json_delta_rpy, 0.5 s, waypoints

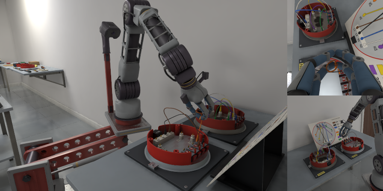R 475 -487 149, 55 10 -83, 21 -98 2, 0, tips 18 -8 147, 18 8 147, -18 8 146, -18 -7 146. Base. Camera 23 -1037 414, 34 90 -27, 93 -36 -2

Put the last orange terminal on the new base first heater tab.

{"arm": {"position": {"x": 0.6, "y": 1.2, "z": 0.3}, "rotation": {"roll": 0.0, "pitch": 1.1, "yaw": -1.2}, "thumb": {"thumb_x": -0.1, "thumb_y": -0.2, "thumb_z": -0.4}, "index": {"index_x": 0.0, "index_y": -0.1, "index_z": 0.0}, "middle": {"middle_x": 0.0, "middle_y": -51.0, "middle_z": -50.0}, "ring": {"ring_x": 0.0, "ring_y": 49.7, "ring_z": -49.6}}}
